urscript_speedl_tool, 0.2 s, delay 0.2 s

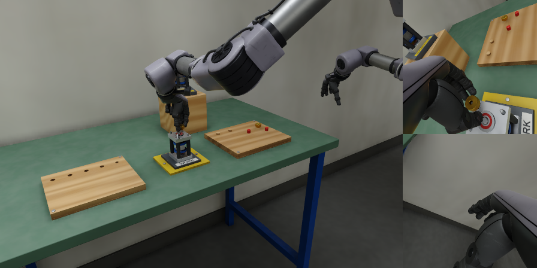R 570 420 1343, 20 98 10, -17 -7 98, 96, tips 15 -12 123, 26 105 124, 5 106 125, -16 106 122, -40 102 103. L -81 392 989, 0 100 -2, -30 -2 -96, 28, tips 15 -25 124, 22 -68 126, 5 -68 125, -12 -42 58, -28 -40 52. Base. Camera 1365, -1 40 92, 100 3 0

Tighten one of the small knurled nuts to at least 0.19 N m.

speedl(in_tool([0.000, 0.000, 0.000, 0.00, 0.00, 0.00]), a=5) # right
rq_move(0) # right
set_thumb([0.000, 0.000, 0.000]) # right
set_index([0.000, 0.000, 0.000]) # right
set_middle([0.000, 0.000, 0.000]) # right
set_ring([0.000, 0.000, 0.000]) # right
set_little([0.000, 0.000, 0.000]) # right
speedl(in_tool([-0.001, -0.001, 0.000, -0.01, 0.03, -1.82]), a=5) # left
rq_move(181) # left
set_thumb([0.000, 0.000, 0.000]) # left
set_index([0.000, 0.000, 0.000]) # left
set_middle([0.000, 0.000, 0.000]) # left
set_ring([0.000, 0.000, 0.000]) # left
set_little([0.001, 0.004, 0.010]) # left
set_base([0.000, 0.000, 0.00])
